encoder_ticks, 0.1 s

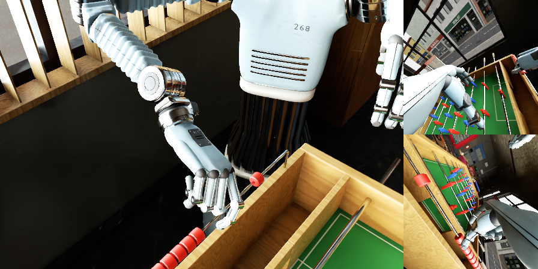R joints 80 66 -80 108 -127 24 -172, 602 -46 988, 46 -12 -88, 41 91 9, 32, tips 16 49 128, 16 125 127, 7 69 82, -9 63 72, -20 61 62. L joints 78 80 -25 130 78 -99 64, 465 190 1212, 0 0 -100, -100 0 0, 108, tips 16 -23 126, 25 -155 127, 7 -155 127, -11 -156 122, -28 -156 103. Torso joints 383. Camera 987 73 1553, -69 -23 -68, -31 95 0
2958,2795,1143,3282,608,2319,91,32,16,49,128,16,125,127,7,69,82,-9,63,72,-20,61,62,2940,2961,1764,3523,2938,927,2772,108,16,-23,126,25,-155,127,7,-155,127,-11,-156,122,-28,-156,103,383

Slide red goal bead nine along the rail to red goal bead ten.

2964,2797,1136,3283,610,2314,93,30,15,49,128,16,123,127,7,68,82,-9,63,72,-20,61,62,2941,2962,1765,3522,2940,925,2771,108,16,-23,126,25,-155,127,7,-155,127,-11,-156,122,-28,-156,103,382
